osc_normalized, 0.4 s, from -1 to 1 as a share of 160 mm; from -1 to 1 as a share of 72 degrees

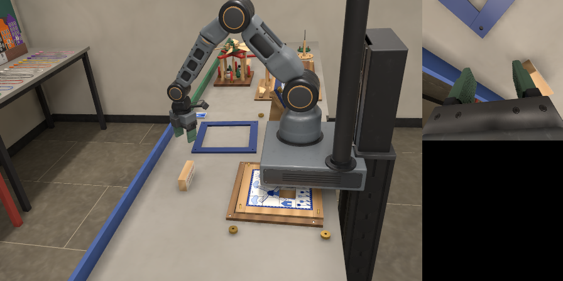R 484 -31 103, 0 0 -100, -84 54 0, 62. Base. Camera 78 1131 775, 22 -84 -50, -97 -21 -9

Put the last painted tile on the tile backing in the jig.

[0.076, -0.749, -0.014, -0.001, 0.000, -0.250, -0.32, 0.000, 0.000, 0.000]
